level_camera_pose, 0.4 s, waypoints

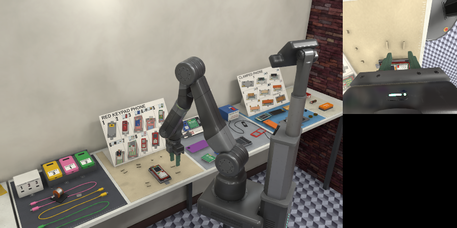R -10 1036 1404, -1 100 0, 54 0 -84, 45. Base. Camera 1931, -1 47 88, 100 3 0
R497759601499600500554500416045 B500500500

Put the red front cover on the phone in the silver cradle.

R524759620500600500557500418049
